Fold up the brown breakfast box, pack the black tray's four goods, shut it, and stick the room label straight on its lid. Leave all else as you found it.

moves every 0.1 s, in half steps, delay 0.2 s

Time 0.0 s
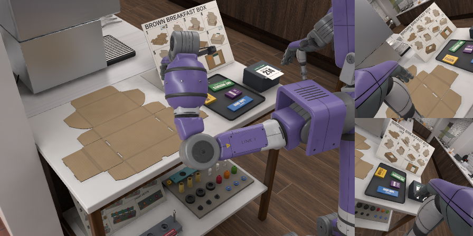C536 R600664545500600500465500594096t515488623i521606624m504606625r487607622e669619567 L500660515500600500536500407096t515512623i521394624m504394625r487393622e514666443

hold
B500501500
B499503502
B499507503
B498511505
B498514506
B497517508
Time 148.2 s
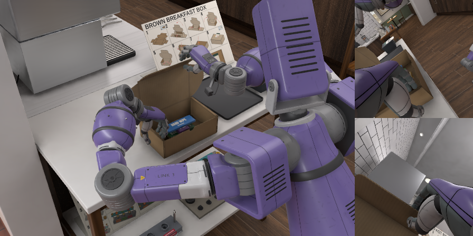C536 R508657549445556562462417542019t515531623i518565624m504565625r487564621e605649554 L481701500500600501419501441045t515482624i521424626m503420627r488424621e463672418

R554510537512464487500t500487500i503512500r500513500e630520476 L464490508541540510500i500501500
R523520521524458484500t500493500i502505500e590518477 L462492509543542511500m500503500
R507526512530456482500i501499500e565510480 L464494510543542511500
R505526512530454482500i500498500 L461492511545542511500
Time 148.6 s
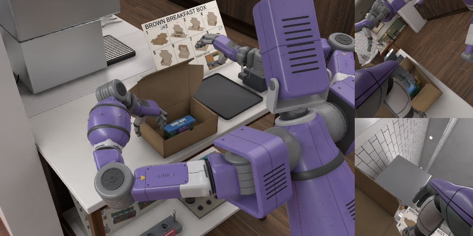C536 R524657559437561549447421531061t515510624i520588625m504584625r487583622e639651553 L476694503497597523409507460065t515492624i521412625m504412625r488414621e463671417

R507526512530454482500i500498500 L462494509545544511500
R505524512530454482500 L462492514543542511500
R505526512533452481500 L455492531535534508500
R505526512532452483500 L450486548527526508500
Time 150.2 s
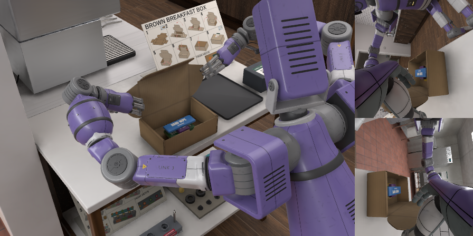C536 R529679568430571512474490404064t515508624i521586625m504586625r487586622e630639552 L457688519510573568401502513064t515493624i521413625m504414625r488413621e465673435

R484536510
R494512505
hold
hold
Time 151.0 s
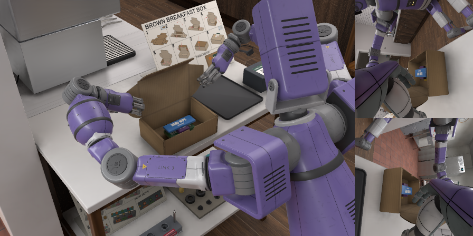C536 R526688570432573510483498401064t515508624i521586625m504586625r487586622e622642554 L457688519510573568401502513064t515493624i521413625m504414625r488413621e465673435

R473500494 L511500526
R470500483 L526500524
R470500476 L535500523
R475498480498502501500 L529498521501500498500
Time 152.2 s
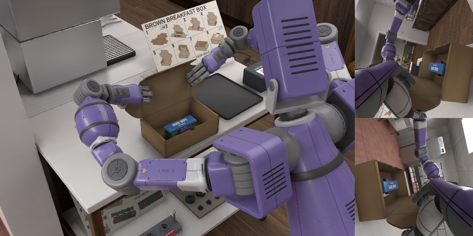C536 R517685565433574511458475413065t515507624i521586625m504586625r488587621e622642554 L464685527510574567404525487065t515494624i521413625m504414625r488413621e465677433

R504492487475532505500t501502500 L511492491499468477500
R503492484475532505500t501505500i500497500m500499500r499495500 L513492491499468475500t501498500i500502500r499502500
R503492482477532506500t501513500i500492500m500496500r499494500 L514492494497468474500t502492500i500505500m500503500r499507500
R501494482477532506500t502521498i500488499m500494499 L518492495499468477500t502483499i500510500m500505499e501494448
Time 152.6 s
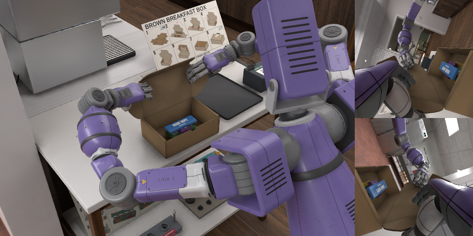C536 R518683563433573513441459430065t514506625i521586625m504586625r488587621e630643553 L466683525508573568415541466065t513493625i521413625m504414625r488412621e465680424

R499494475482530505500t502525496i500487499m500493499 L525494495499470481500t503470496i500516499m500509499
R495496467489524503500t501515498i500493500m500496500 L533496495500476487500t503473495i500514499
R491500462498510499500t501505499i500500501m500499500 L538500497501490498500t503480495i500513498m500511499r500502500
R485502460507500498500t501493501i500507501m500502501r500501500 L542502500500500506500t501492498i500507499m500510499r500507500
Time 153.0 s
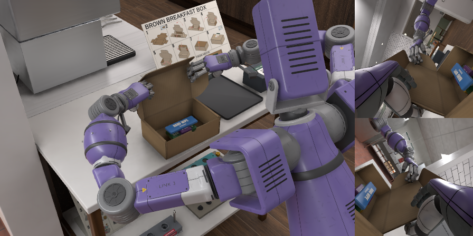C536 R518682558434573518430448451037t515524623i521572625m504579624r487582621e636643552 L471682524504573568432552448037t514476624i521427625m504421624r487419621e465679413

R480504463509498498500t501487501i500510500m500504501 L541506508500502508500t499515503i500491501m500499501r500504500
R477504466507498498500t501489501 L540504514500502508500t499526503i500483502m500490502r500496500
R469502470507496498500t502493500r500501500 L538502520500504508500t500526501i500484501m500489501r500493500
R475502480504496499500t503497500 L524502518501504504500t502517499
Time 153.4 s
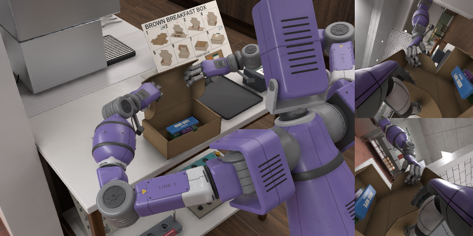C536 R515682551435573522428451452052t513514624i521580625m504581625r487582621e635640552 L479683524500573568432549446035t514478624i521430625m504427625r487424621e465678410

hold
R496502499500498500500t503502501 Lt503500500m500499500
Rt503504501 Lt502496500
R498502499t503505501 Lt502493500
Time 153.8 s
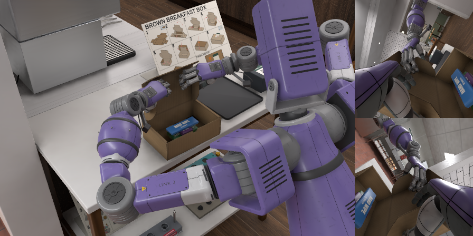C536 R511683548436573522428452449061t514506624i521582625m504582625r487583621e630638552 L483683527499573568429548448068t514500623i521418625m504418625r487417621e465678413

Rt503506500 L501500502500500500500t502492500
R493502496t503506500 L505500504499502502500t502492501
R486502492502498499500t503506500 L512500508t502492501
R479502487504494499500 L516502515501504504500t501490501
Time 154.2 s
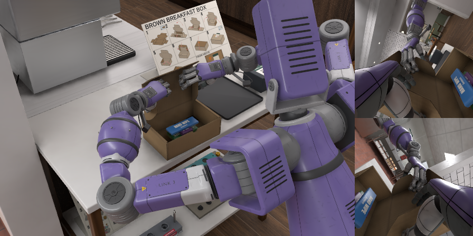C536 R511683548436573522428453449059t515509625i521582625m504582625r487583621e630638552 L483683527499573568429547448063t515496624i521418625m504418625r487417621e465678413

R478502489504494499500t502506500 L516502517501506504500t502489500
Lt501490500
R499500502t501500500i500505500m500505500r500505500 L498498501t501497500i500495500m500495500r500495500
R516496509498504501500t500498500 L485496487501496496500
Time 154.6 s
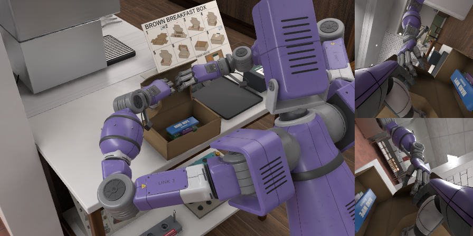C536 R507683545436573522429455446057t516511625i521582625m504582625r487583621e626637552 L486683530499573568426545450058t516490624i521418625m504418625r487417621e465679416

R530494519m500503500 L471496477t500501500i500497500
R540496528499496502500t499492500i500506500m500506500r500506500 L460496472500504500500t499507500i500494500m500493500r500493500
R539498537504484499500t499495500i500503500m500503500r500503500 L454498474498514506500t499505500i500498500m500498500r500498500
R530502538514474496500t499490500i500507500m500507500r500507500 L455502484500526515500t499510500i500494500m500494500r500494500
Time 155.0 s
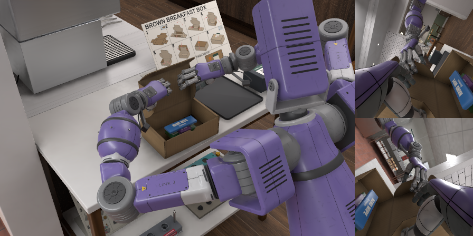C536 R511682548436573522429454447064t517508625i521587625m504587625r487588621e629637552 L482682526499573568428547449062t516490624i521413625m504413625r487412621e465679414

R531500530516472494500t499497500i500502500m500502500r500502500 L462500480501528517500t499504500i500498500m500498500r500498500
R546496507509482497500 L480494456501518511500t500503500
R562488487501496498500t500504500i500495500m500495500r500495500e561506485 L494488436499506502500t500496500i500505500m500505500r500505500e502480444
R567484478493502502500i500495500r500495500e572518482 L499484433498498493500
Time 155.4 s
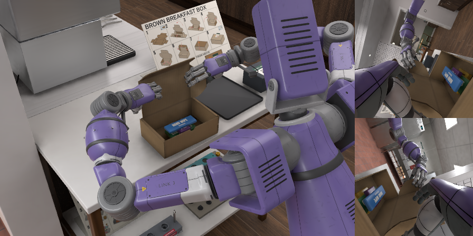C536 R519682555434573517438460432078t515500625i521593625m504593625r487594621e634639552 L473682522504573569416540462076t515499625i521408625m504407625r487407621e465680415

R555480489482508505500t500503500i500496500m500496500r500496500e567536485 L494482444497492480500t500496500
R534480506462514508500t500503500e547542491 L484480468497486461500t500493500i500505500m500502500
R520480516448520512500t500507500i500495500m500498499e538544492 L477478485496480449500t500501500i500501500m500501500
R517478520445520515500t499499500i500499500m500499500e529536492 L476478491496478444500t500501500
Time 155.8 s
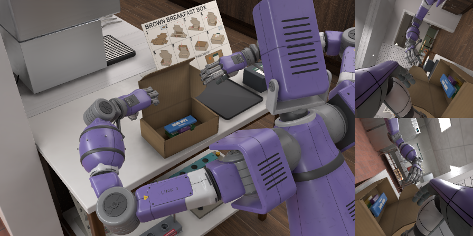C536 R531678552432573513437453438069t516504625i521588625m504588626r487588621e648643548 L472679508509573568422547460067t515495625i521412625m504412625r487412621e466676403

R518478518445522515500t499500500i500501500e530534490 L478478491496478443500t500502500i500498500
R518476518445522515500m500501500 L478478489498478443500e511516478
R513478527447518511500t500497500i500505500m500504500r500503500 L470478497496482444500t500503500i500496500m500496500r500497500e509534497
R500476548446508505500 L454478515488492448500e498542543
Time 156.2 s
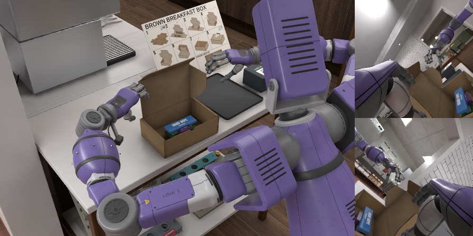C536 R535674555426567496436428472066t515506625i521587625m504587625r487588621e655651547 L468673506527567569454572448066t515494625i521413625m504413625r487412621e467675397

R488476569448498499500 L438476534483504451500e486534588
R480478582449492497500 L429476543481508453500e483518612
R472482573451490496500 L441482549480510456500
R454496541459490496500 L477496556482508463500
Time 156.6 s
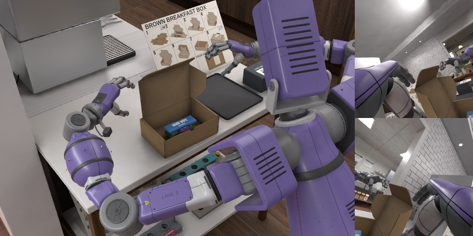C536 R535668565424560474437422505073t515503625i521591625m504591625r487591621e653653548 L458668510549559564485578439073t515497625i521410625m504409625r487409621e467683405

R442510514466492496500 L504510562484508468500
R438518498471496498500 L518518558488504476500
R449514495480498498500 L520514546493502483500
R475508494 L512506522497500491500
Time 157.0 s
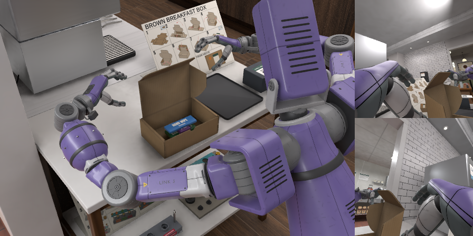C536 R525668572428551452434428522073t515503625i521591625m504591625r487591621e638652553 L455668521568551553501572430073t515497625i521409625m504409625r487409621e466683425

L505502506499500498500
hold
R500500500
R497502497 L503500503
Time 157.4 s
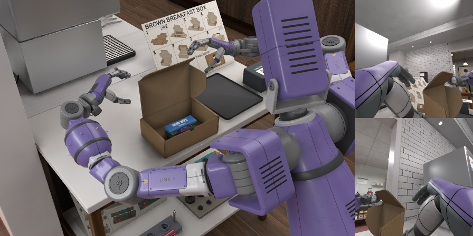C536 R520669571429548449434430526073t515503625i521591625m504591625r487591621e632653555 L457669526571548551505570428073t515497625i521409625m504409625r487409621e466684430

R491504487499502498500 L515504506498500499500
R486508477 L528508510
R484508470499502498500 L536510513498500499500
R483508468499502498500 L538508511498500499500e501506484
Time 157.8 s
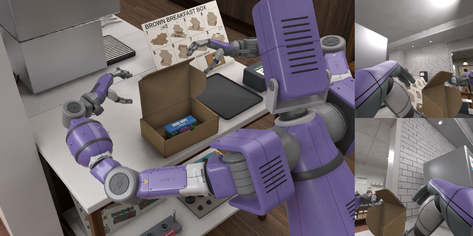C536 R519669569429548449433431527073t515503625i521591625m504591625r487591621e632653555 L459670527571549551505569428073t515497625i521409625m504409625r487409621e466684430

R483502466 L539502508
R483500466 L540500506
R480498469 L537500509
R485502473503498505500 L532500505504502501500
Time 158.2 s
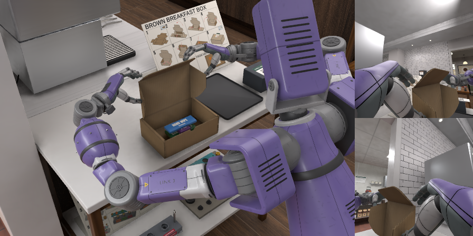C536 R515671562429549449433432529074t515502625i521591625m504591625r487591621e632654555 L468671529571549550505568427073t515497625i521409625m504409625r487409621e467686427

R502504473509494513500 L526504489513506504500
R517508472513488519500t501501499 L524508476523512507500
R524512470517486522500 L522512469527514508500
R522516467518486522500 L522514469527514508500e522548502
